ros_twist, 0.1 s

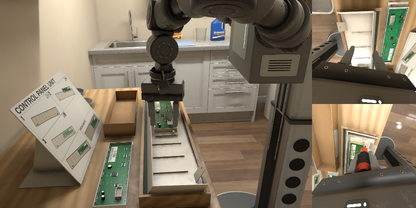R 423 -196 207, -1 0 -100, -85 -53 1, 28. L 408 344 200, -1 0 -100, 99 -15 -1, 55. Base. Camera 374 969 516, 8 -92 -38, -100 -7 -3

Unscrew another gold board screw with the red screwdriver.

right_twist: {linear: {x: 0.000, y: 0.005, z: 0.000}, angular: {x: -0.06, y: 0.01, z: -2.28}}
right_gripper: {position: 0.000}
left_twist: {linear: {x: 0.000, y: 0.000, z: 0.000}, angular: {x: 0.00, y: 0.00, z: 0.00}}
left_gripper: {position: 0.055}
cmd_vel: {linear: {x: 0.000, y: 0.000}, angular: {z: 0.00}}
